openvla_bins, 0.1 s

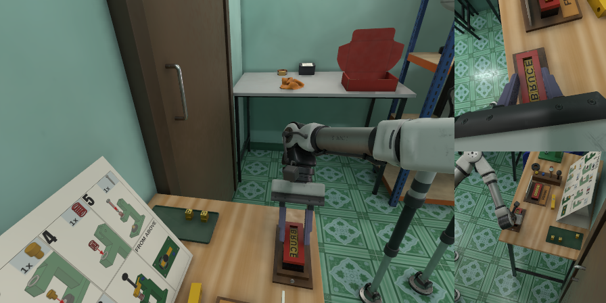R 147 187 527, -10 98 -15, -97 -7 22, 41. Base. Camera 491, -6 -86 -50

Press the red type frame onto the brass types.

128 130 129 128 128 128 76 128 128 128
